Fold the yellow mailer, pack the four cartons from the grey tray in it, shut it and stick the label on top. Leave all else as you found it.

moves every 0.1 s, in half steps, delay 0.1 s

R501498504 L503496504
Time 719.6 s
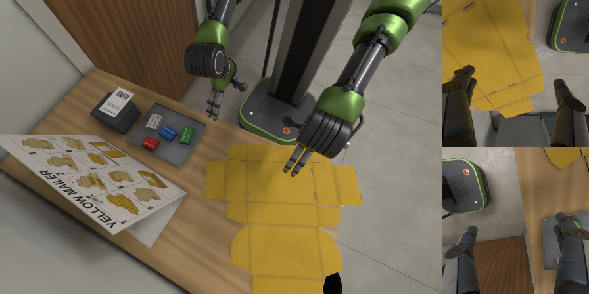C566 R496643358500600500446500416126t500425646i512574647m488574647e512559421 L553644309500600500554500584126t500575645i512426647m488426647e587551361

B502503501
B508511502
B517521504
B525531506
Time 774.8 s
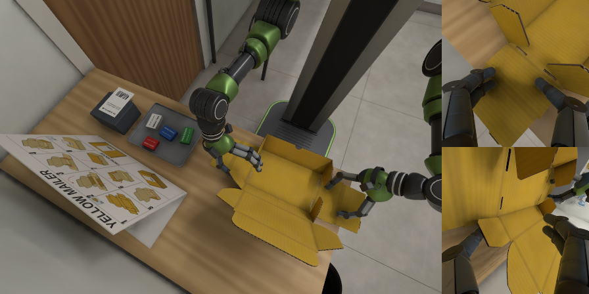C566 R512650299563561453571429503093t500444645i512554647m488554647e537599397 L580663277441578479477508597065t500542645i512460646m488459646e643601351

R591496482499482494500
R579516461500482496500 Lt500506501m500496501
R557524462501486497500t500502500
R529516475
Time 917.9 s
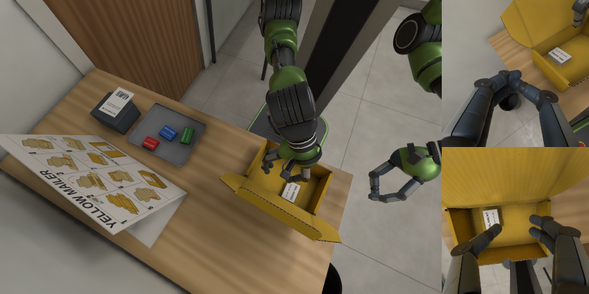C566 R532639293482597486415491552045t500469646i512531647m488530646e536597395 L591635274439556444456535583000t500497641i512501644m488501644e633602377

R391490583501496497500
R388494582 Lm500517490
R386496578499498498500
R382498567499498498500
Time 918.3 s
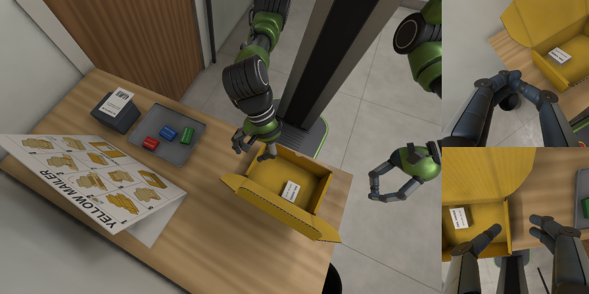C566 R512637308484598485414494550046t500468646i512531647m488531646e532599405 L591635274439556444456535583000t500497641i512501644m488501644e633602377

R378500553499498498500 Lm500516490
R372500533501498497500
R368502519501498497500
R366504509499496498500 Lm500517490
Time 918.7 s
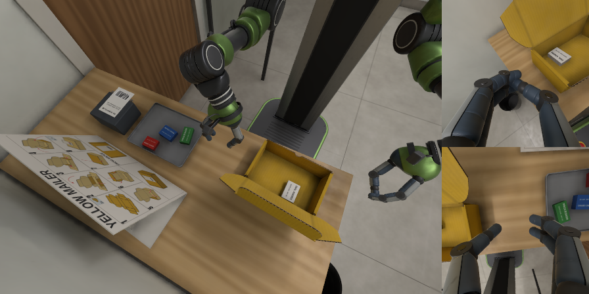C566 R490637318486598484413496549046t500468646i512531647m488531646e527599407 L590635274439556444456535583000t500497641i512501644m488501644e633602377

R367504506
R365504507499498498500
R368506512499498498500 Lm500516490
R376510521499498498500
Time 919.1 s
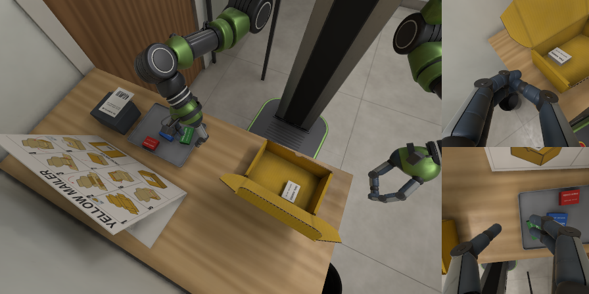C566 R466638319488598483412497547046t500468646i512531647m488531646e515595400 L590635274439556444456535583000t500497641i512501644m488501644e633602377

R386518529
R396530534500498500500 Lm500517490
R406542535499498498500
R414552535
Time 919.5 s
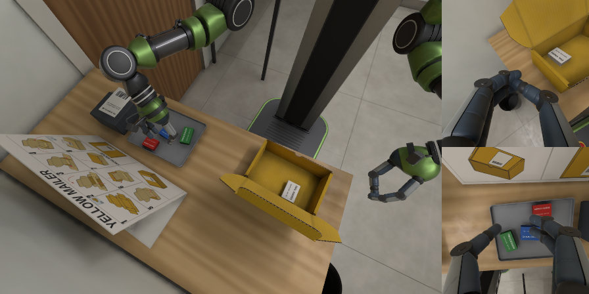C566 R444641323490598482411499546046t500468646i512531647m488531646e501588396 L590635274439556444456535583000t500497641i512501644m488501644e633602377

R422554535 Lm500516490
R449538527500498500500
R476518515
Lm500517490
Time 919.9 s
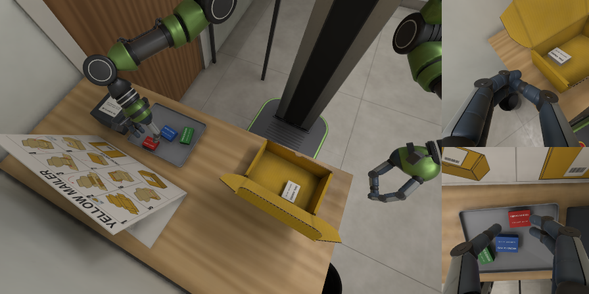C566 R430651329491598482411501545046t500468646i512531647m488531646e490581395 L590635274439556444457535583000t500497641i512501644m488501644e633602377

hold
hold
Lm500516490
hold
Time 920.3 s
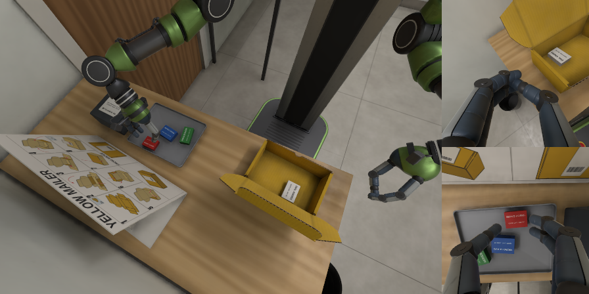C566 R429651329491598482411500545046t500468646i512531647m488531646e489580395 L590635274439556444456535583000t500497641i512501644m488501644e633602377

R503498501
R504498500 Lm500517490
hold
R503498501
Lm500516490
hold
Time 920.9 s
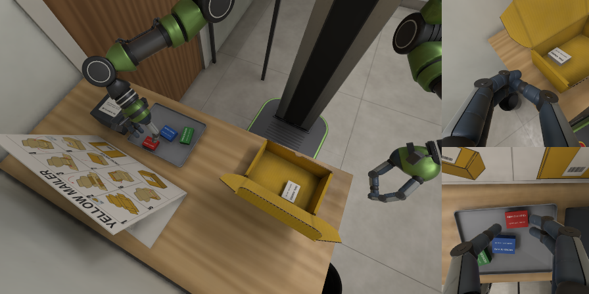C566 R430651329491598482411500545046t500468646i512531647m488531646e490581395 L590635274439556444456535583000t500497641i512501644m488501644e633602377

hold
Lm500517490
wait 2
Rt500495500i500505499m500505500 Lm500516490
Rt500491500i500509499m500509500
Rt500492500i500508500
Ri500505500 Lm500517490
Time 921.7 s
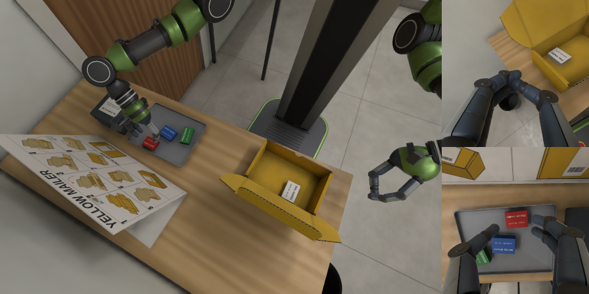C566 R429651329491598482411500545057t500462646i512536646m488536646e490581395 L590635274439556444456535583000t500497641i512501644m488501644e633602377

hold
hold
Lm500516490
hold
hold
Lm500517490
hold
hold
Lm500516490
hold
hold
Lm500517490
hold
hold
Lm500516490
hold
hold
Lm500517490
hold
hold
Lm500516490
hold
hold
Lm500517490
hold
hold
Lm500516490
hold
hold
Lm500517490
hold
hold
Lm500516490
hold
hold
Lm500517490
hold
hold
Lm500516490
hold
hold
Lm500517490
hold
hold
Lm500516490
hold
hold
Lm500517490
hold
hold
Lm500516490
hold
hold
Lm500517490
hold
hold
Lm500516490
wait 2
Lm500517490
R502504499500500504500t500499500i500501500m500501500
R501520497505500511500
R502534496507498515500 Lm500516490
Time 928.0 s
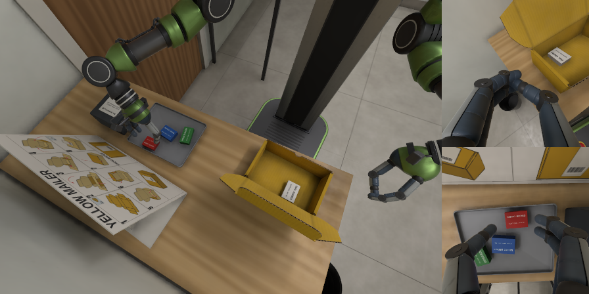C566 R429652329490598482411500545063t500459645i512540647m488539646e490581395 L590635274439556444456535583000t500497641i512501644m488501644e633602377

R503542498506498513500
R502542499
R501540502 Lm500517490
R501532502
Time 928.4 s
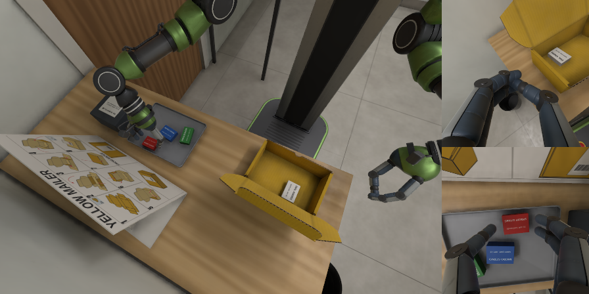C566 R429659328484597485411492544064t500459645i512540647m488540646e491581393 L590635274439556444456535583000t500497641i512501644m488501644e633602377

R502520503
R501506502 Lm500516490
hold
hold
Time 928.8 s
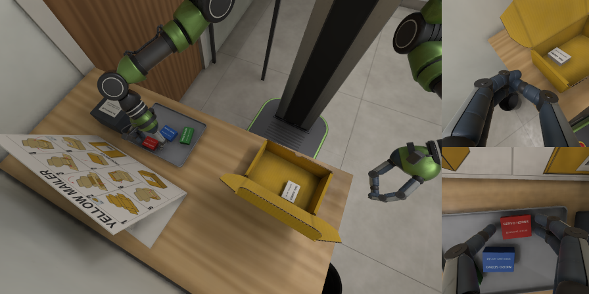C566 R429662328484597484411492544064t500459645i512540647m488540646e489579392 L590635274439556444456535583000t500497641i512501644m488501644e633602377

Lm500517490
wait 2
Lm500516490
Rt500505500i500495500m500495500
hold
Ri500495500 Lm500517490
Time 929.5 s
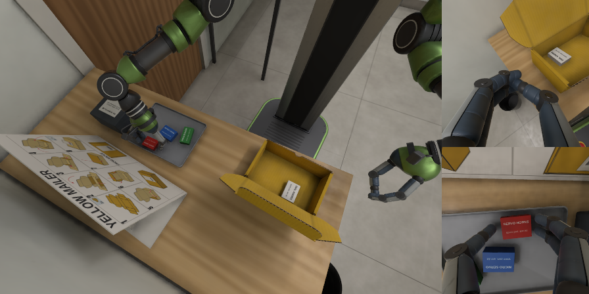C566 R429663328484597484410492544063t500459645i512540647m488539646e489579392 L590635274439556444456535583000t500497641i512501644m488501644e633602377

Rt500505500i500495500m500495500
Rt500505500i500495500m500495500
Ri500495500m500495500 Lm500516490
Rt500505500i500495500m500495500
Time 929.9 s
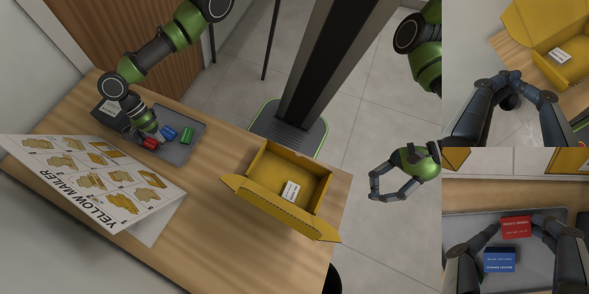C566 R429663328484597484410492544054t500462645i512534647m488533646e489579392 L591635274439556444456535583000t500497641i512501644m488501644e633602377

Rt500505501i500495500m500495500
Ri500495500m500495500 Lm500517490
Rt500500501i500495500m500495500
Rt500503500i500498500m500499500
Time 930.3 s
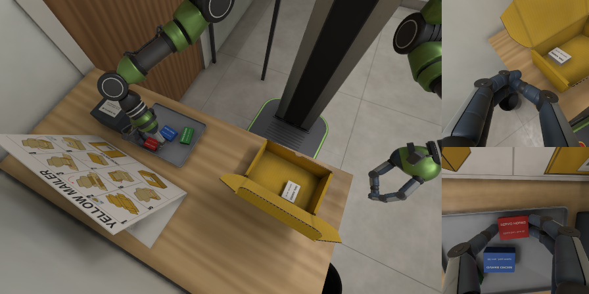C566 R429662328484597484410492544048t500464645i512529647m488529647e489579392 L591635274439556444456535583000t500497641i512501644m488501644e633602377

Rt500508499i500496499m500496499 Lm500516490
Rt500512497i500493498m500494498
Rt500513497m500493498
Ri500492498m500492498 Lm500517490
Ri500491498
hold
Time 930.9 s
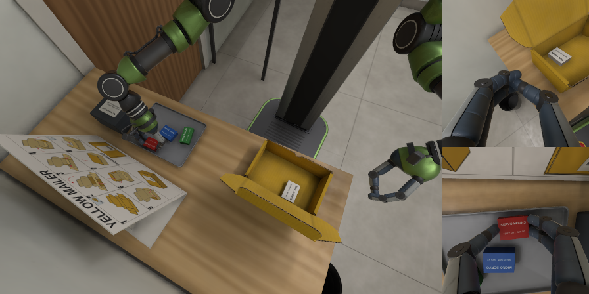C566 R429663328484597484411492544045t500466645i512528647m488528646e489579392 L590635274439556444456535583000t500497641i512501644m488501644e633602377

Lm500516490
R502502503
R502494503
R502482503 Lm500517490
R501464502
R501444502
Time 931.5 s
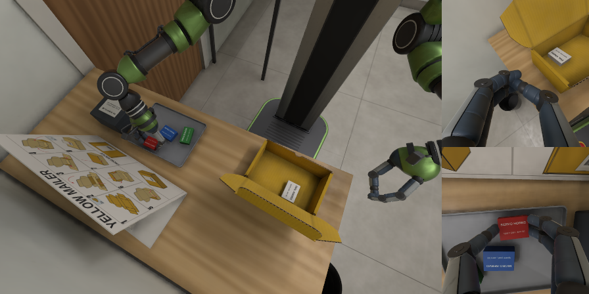C566 R429661328483597485411492544045t500466645i512528647m488528646e490580393 L590635274439556444457535583000t500497641i512501644m488501644e633602377

R504430502 Lm500516490
R503428501
R501450502
Lm500517490
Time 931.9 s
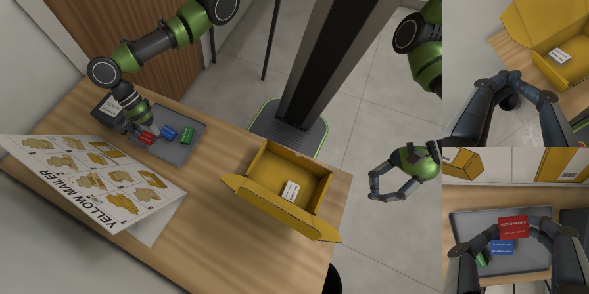C566 R429650328483597485411491544045t500466645i512528647m488528646e493583395 L590635274439556444456535583000t500497641i512501644m488501644e633602377

hold
hold
Lm500516490
R503498501
hold
Lm500517490
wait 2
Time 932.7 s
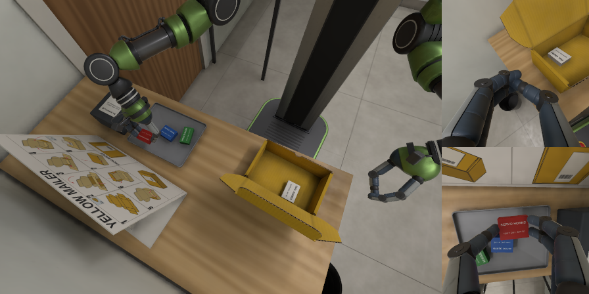C566 R429648328483597485411492544045t500466645i512528647m488528646e493583395 L590635274439556444456535583000t500497641i512501644m488501644e633602377

Lm500516490
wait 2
R541476486500502500500 Lm500517490
R581456471
R612446460500504500500
R620452462 Lm500516490
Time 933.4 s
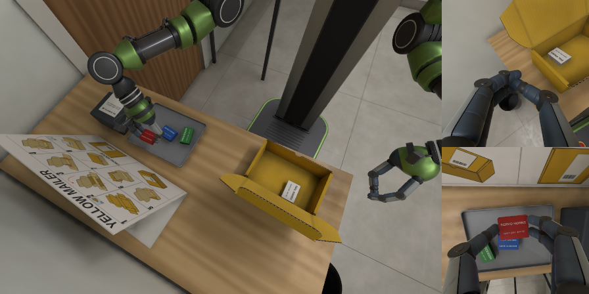C566 R435645326483597485411492545045t500466645i512528647m488528646e497586395 L590635274439556444457535583000t500497641i512501644m488501644e633602377

R626466468500504500500
R631478475
R634488484500504500500 Lm500517490
R635492493
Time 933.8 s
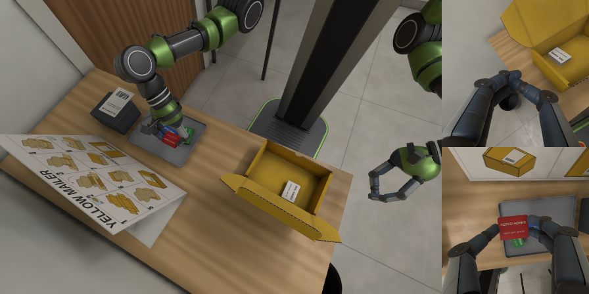C566 R457638319482597485412491547045t500466645i512528647m488528646e511593398 L590635274439556444456535583000t500497641i512501644m488501644e633602377

R637494499
R635494500499502498500 Lm500516490
R634496491499504498500
R632496481
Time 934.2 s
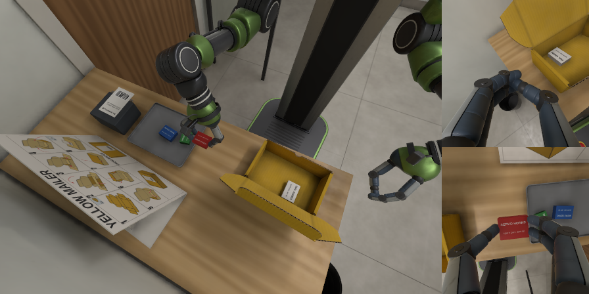C566 R482637318482597486413491548045t500466645i512528647m488528646e524598405 L590635274439556444456535583000t500497641i512501644m488501644e633602377

R626498463499504498500 Lm500517490
R620500446
R612504430499504498500
R606508421 Lm500516490
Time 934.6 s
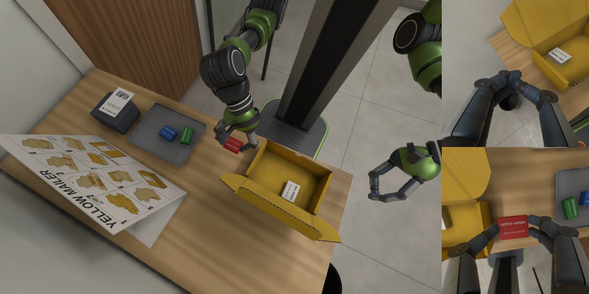C566 R505637312482597486414491550045t500466645i512528647m488528646e531600407 L590635274439556444456535583000t500497641i512501644m488501644e633602377

R603516416500504500500
R598526419
R579550438499502498500 Lm500517490
R558572461499502498500
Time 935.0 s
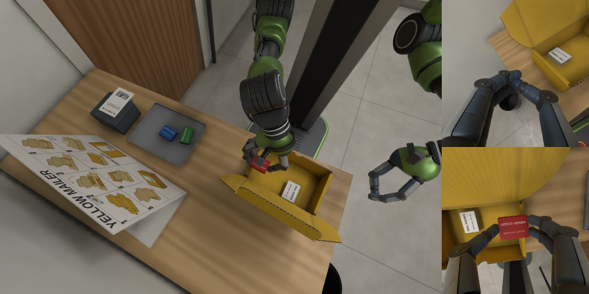C566 R524640297481597487415490552045t500466645i512528647m488528646e534597398 L590635274439556444456535583000t500497641i512501644m488501644e633602377

R534588483 L499498503
R517588494 Lm500516490
R506580501
R499566503
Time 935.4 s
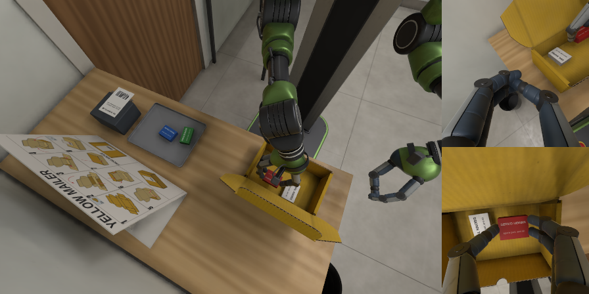C566 R532654292481598488416491553045t500466645i512528647m488528646e536596394 L591635274439556444456535583000t500497641i512501644m488501644e633602377

R499542503 Lm500517490
R499518503
hold
Lm500516490
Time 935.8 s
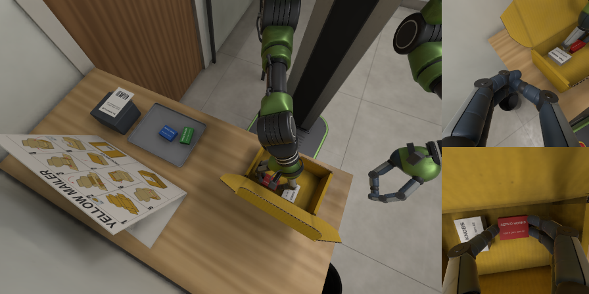C566 R532663291482597487416491553045t500466644i512528647m488528646e536596393 L590635274439556444456535583000t500497641i512501644m488501644e633602377

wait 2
Lm500517490
hold
Rt500510499
Rt500505500i500496499m500496499 Lm500516490
Rt500499500i500501500m500501500
Rt500498500i500502500m500502500
Rt500497500i500503500m500503500 Lm500517490
Rt500497500i500503500m500503500
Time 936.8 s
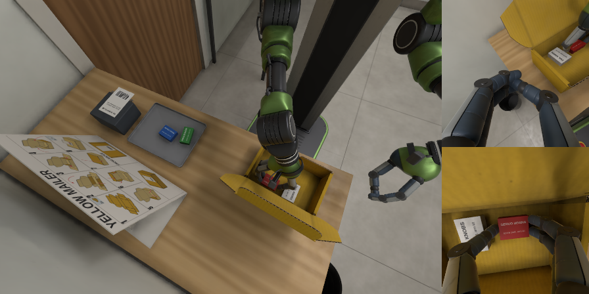C566 R532663292482597487416491553047t500465645i512529647m488529646e536596394 L590635274439556444456535583000t500497641i512501644m488501644e633602377

Rt500497500
Rt500496500 Lm500516490
hold
Rt500496500
Lm500517490
hold
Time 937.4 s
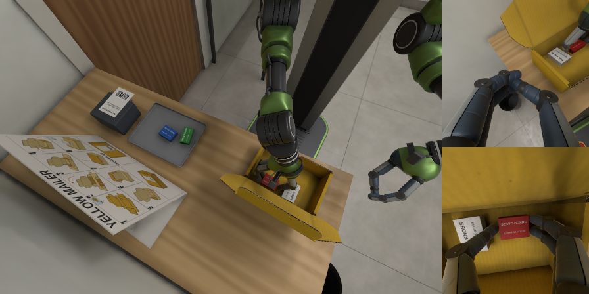C566 R532663292482597487416491553052t500463644i512532647m488532646e536596394 L590635274439556444456535583000t500497641i512501644m488501644e633602377

hold
Lm500516490
hold
hold
Rt500497501 Lm500517490
hold
hold
Lm500516490
Rt500498500
hold
Lm500517490
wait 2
Lm500516490
hold
R499490503
R499456503 Lm500517490
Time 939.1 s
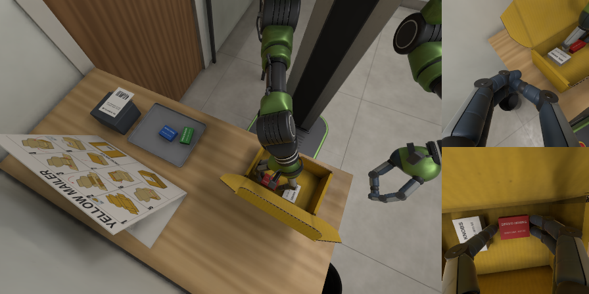C566 R532663292482598487416491553054t500461645i512532647m488532646e536596394 L590635274439556444456535583000t500497641i512501644m488501644e633602377

R497418502t500501500i500503500m500503500
R486390509t500504500
R469388522i500503500 Lm500516490
R441410544499502498500t500503501
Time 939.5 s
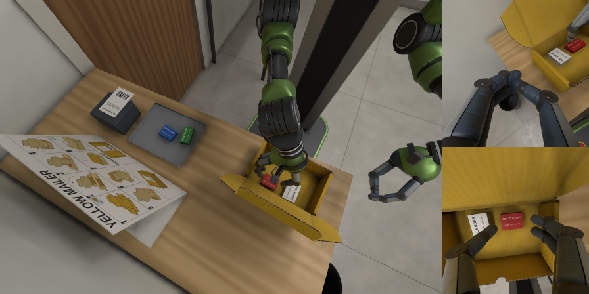C566 R531649292482597487416491553055t500462645i512534647m488534646e536596395 L591635274439556444456535583000t500497641i512501644m488501644e633602377

R418440565
R404464580498502497500 Lm500517490
R398478583
R396488582
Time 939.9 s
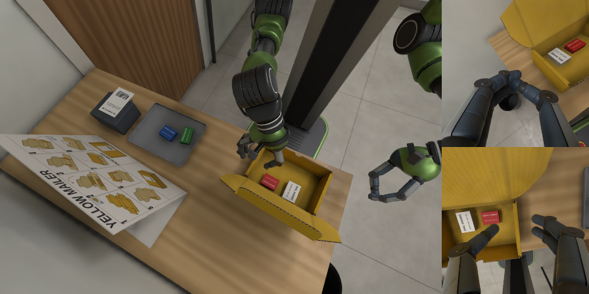C566 R516638304483598486416494554054t500464646i512535647m488535646e534599402 L590635274439556444456535583000t500497641i512501644m488501644e633602377

R392494577499500498500 Lm500516490
R387498569499502498500
R382500557499502498500
R379502548501502497500 Lm500517490
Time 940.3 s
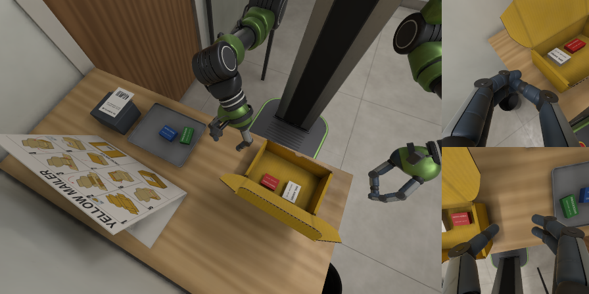C566 R497637317485598484416496554054t500464646i512535647m488535646e531600409 L590635274439556444456535583000t500497641i512501644m488501644e633602377

R376504543
R374506539499502498500
R377508542499502498500 Lm500516490
R384512545
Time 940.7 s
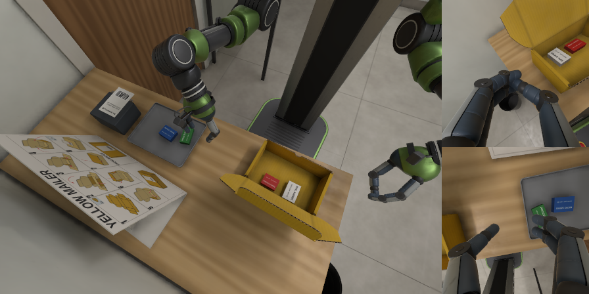C566 R474638324486598484417498555054t500464646i512535647m488535646e523599408 L590635274439556444456535583000t500497641i512501644m488501644e633602377

R393518548499500498500
R405532548 Lm500517490
R414546544499502498500
R422558542
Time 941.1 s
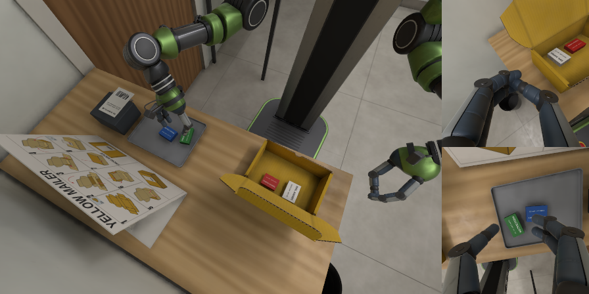C566 R455642332488598483417500555054t500464646i512535647m488535646e514596406 L590635274439556444456535583000t500497641i512501644m488501644e633602377

R435556539 Lm500516490
R459536526498500501500
R484516512
Lm500517490
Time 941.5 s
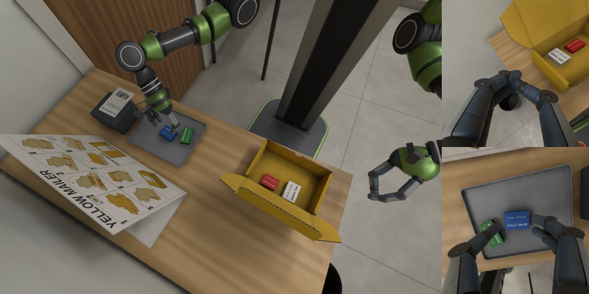C566 R444651338489598483417500556054t500464646i512535647m488535646e508594406 L590635274439556444457535583000t500497641i512501644m488501644e633602377

hold
hold
Lm500516490
hold
R501498502
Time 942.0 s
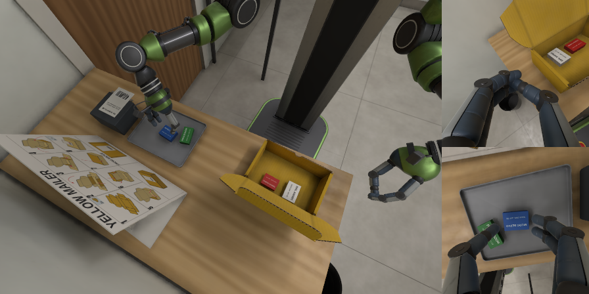C566 R444651338488598482417500556054t500464646i512535647m488535646e508594406 L590635274439556444456535583000t500497641i512501644m488501644e633602377

Rt500497500i500503500m500504500 Lm500517490
Rt500493500i500507500m500508500
Rt500493500i500507500m500507500
Lm500516490
hold
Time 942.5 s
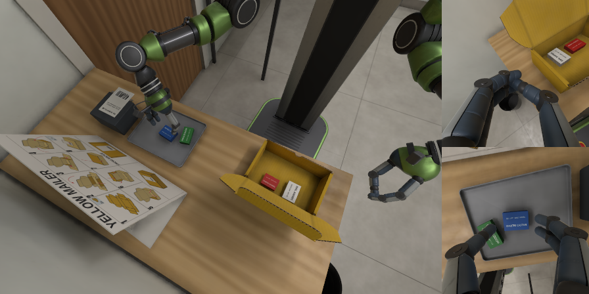C566 R444651338488598482417500556066t500458646i512541647m488541646e508594406 L590635274439556444456535583000t500497641i512501644m488501644e633602377

hold
Lm500517490
hold
hold
Lm500516490
hold
hold
Lm500517490
hold
hold
Lm500516490
hold
hold
Lm500517490
hold
hold
Lm500516490
hold
hold
Lm500517490
hold
hold
Lm500516490
hold
hold
Lm500517490
hold
hold
Lm500516490
hold
hold
Lm500517490
hold
hold
Lm500516490
hold
hold
Lm500517490
hold
hold
Lm500516490
hold
hold
Lm500517490
hold
hold
Lm500516490
hold
hold
Lm500517490
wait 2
Lm500516490
R501500502t500499500i500501500m500501500
R500518500500502500500
R499544498 Lm500517490
R499560498
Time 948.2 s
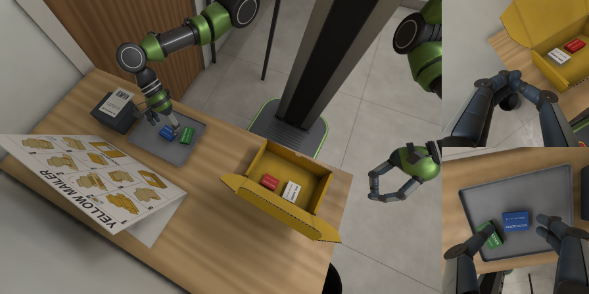C566 R444653338488598483417500556069t500456646i512543647m488542646e508594406 L590635274439556444456535583000t500497641i512501644m488501644e633602377

R500560500
R503542501 Lm500516490
hold
hold
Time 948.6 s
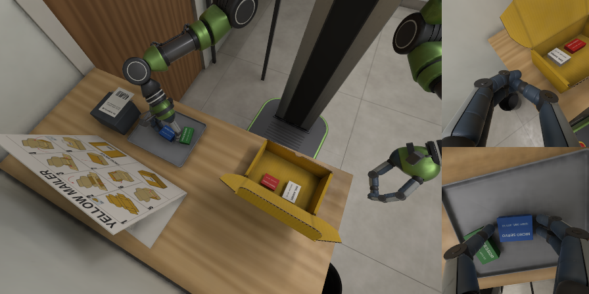C566 R444663338488598483418500557070t500456646i512543647m488543646e506593405 L590635274439556444456535583000t500497641i512501644m488501644e633602377

Lm500517490
Rm500500501
hold
Lm500516490
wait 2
Rt500505500i500495500m500495500 Lm500517490
hold
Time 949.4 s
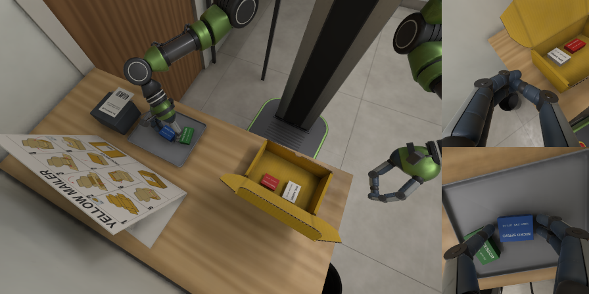C566 R444663338488598483418499557070t500456646i512543647m488543646e506593405 L590635274439556444456535583000t500497641i512501644m488501644e633602377

Ri500495500
Rt500505500i500495500m500495500 Lm500516490
Rt500505500i500495500
Rt500505500i500495500m500499501
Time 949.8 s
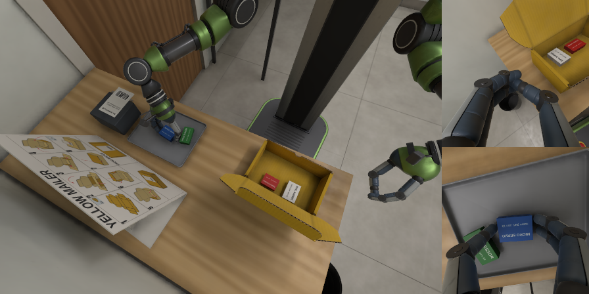C566 R444663338488598483418499557062t500461646i512538647m488542646e506593405 L590635274439556444456535583000t500497641i512501644m488501644e633602377

Rt500505500i500495500 Lm500517490
Rt500502500i500499500m500498501
Rt500505499i500496499m500494500
Rt500509498i500492499m500490500 Lm500516490
